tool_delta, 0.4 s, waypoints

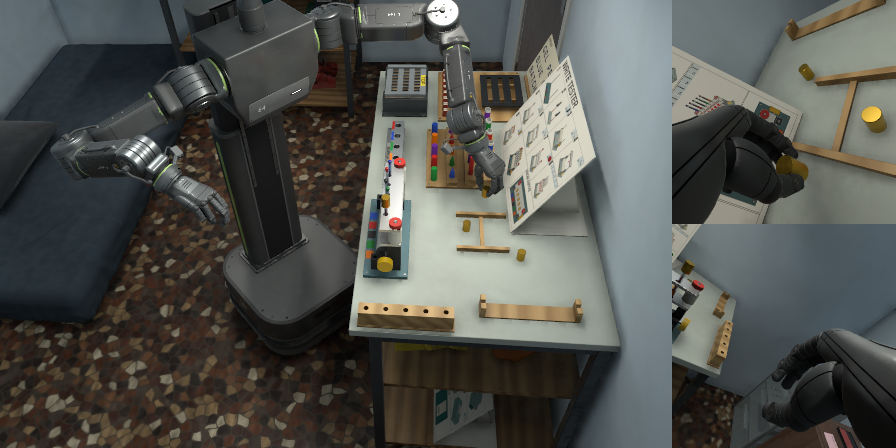R -314 899 883, 30 94 -16, 84 -34 -43, 21, tips 13 22 105, 20 56 105, 6 57 105, -8 34 55, -18 32 50. L 312 1121 1162, 0 100 0, -70 0 71, 13, tips 13 -27 105, 20 -53 106, 5 -53 106, -9 -35 49, -18 -34 44. Base. Camera 1190, -5 72 69, 100 7 0

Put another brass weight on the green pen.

R500500500500500500501t500500500i500500500m500501500r500500500l499500499 L585529429500500489487t501490497i499505498m501504498r500499499l500499499 B500500500
